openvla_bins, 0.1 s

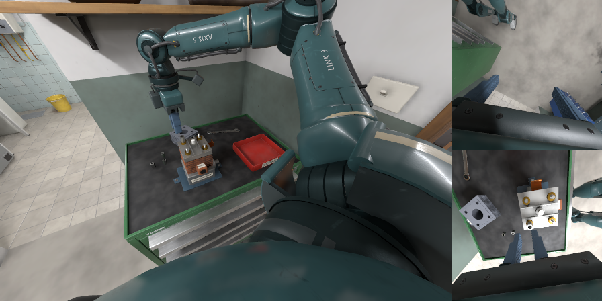R -154 -74 470, -1 74 67, 51 58 -64, 22. L -521 246 9, 0 75 67, -70 48 -53, 110. Base. Head -46 42. Camera 464, 0 -74 -67

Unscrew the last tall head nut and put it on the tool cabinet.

130 134 132 127 137 137 49 128 128 128 128 128 128 255 128 128 128 128 128
